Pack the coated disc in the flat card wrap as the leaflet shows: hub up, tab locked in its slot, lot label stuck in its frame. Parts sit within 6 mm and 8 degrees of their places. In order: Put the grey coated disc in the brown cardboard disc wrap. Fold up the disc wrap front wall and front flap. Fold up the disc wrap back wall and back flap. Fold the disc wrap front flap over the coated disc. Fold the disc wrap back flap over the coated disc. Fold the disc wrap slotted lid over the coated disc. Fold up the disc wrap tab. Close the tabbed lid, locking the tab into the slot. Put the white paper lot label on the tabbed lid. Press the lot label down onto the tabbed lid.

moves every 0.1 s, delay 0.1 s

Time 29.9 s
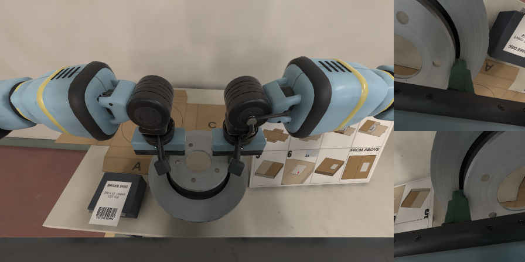C551 R525599298505600498400505502000e598536290 L478598298494600499400494501000e404544294 E500550

B508507502
B508507501
B508507501
B508507501
B508507501
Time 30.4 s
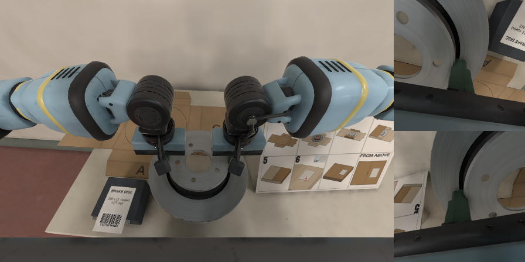C551 R525599298505600498400505502000e598536290 L478598298494600499400494501000e405544294 E500550

B508507501
B508507501
B508507501
B508507501
B507507502
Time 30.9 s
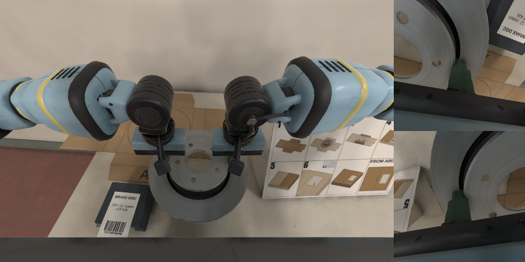C551 R525599298505600498400505502000e598536290 L478598298494600499400494501000e405544294 E500550

B507507502
B507506501
B507506500
B506506501
B506505501
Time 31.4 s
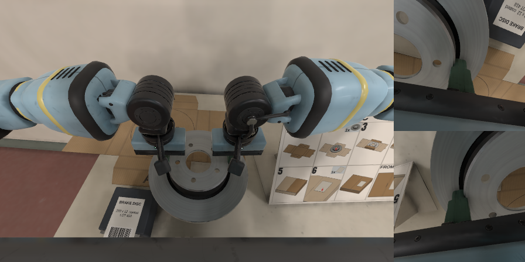C551 R525599298505600498400505502000e598536291 L478598298494600499400494501000e404544294 E500550

B506505501
B506505501
B505504501
B505504501
B504504500
